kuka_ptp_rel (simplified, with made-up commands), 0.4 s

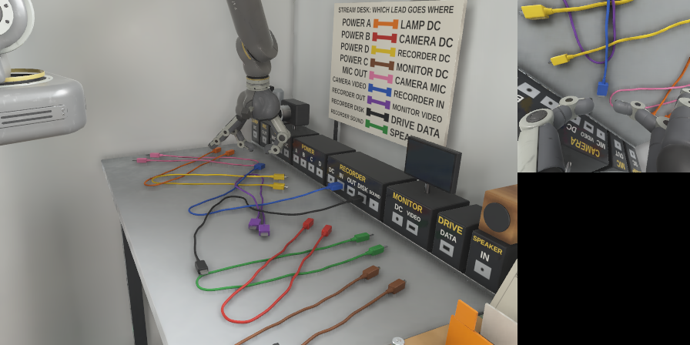R joints 17 53 27 97 -41 37 -100, 656 52 911, 10 8 -99, -45 89 3, 30, tips 0 -28 158, 30 125 157, 0 25 160, -30 125 157. Torso joints 879. Base. Camera -112 -824 1267, 62 71 -34, 75 -66 0

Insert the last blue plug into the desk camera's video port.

PTP_REL {A1 -0.09, A2 0.73, A3 -0.07, A4 -0.51, A5 -0.10, A6 0.65, A7 -0.56}
